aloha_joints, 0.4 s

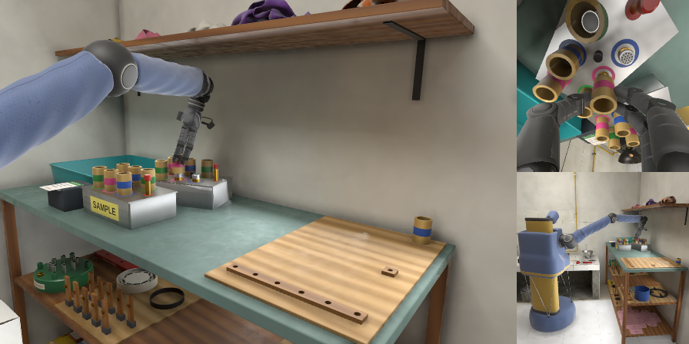R joints -42 134 -19 39 11 94 -21, 747 -929 170, 7 32 -95, -97 23 0, 34, tips 0 -29 176, 15 27 178, -15 27 178. Torso joints 390. Base. Camera -522 -526 372, 85 -49 -19, -50 -87 2
[-0.727, 2.345, -0.336, 0.680, 0.196, 1.645, -0.362, 0.22, 0.000, -0.029, 0.176, 0.015, 0.027, 0.178, -0.015, 0.027, 0.178, 0.390, 0.000, 0.000, 0.000]

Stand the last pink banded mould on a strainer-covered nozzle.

[-0.729, 2.342, -0.346, 0.715, 0.204, 1.605, -0.364, 0.13, 0.000, -0.017, 0.172, 0.015, 0.018, 0.175, -0.015, 0.018, 0.175, 0.390, 0.000, 0.000, 0.000]
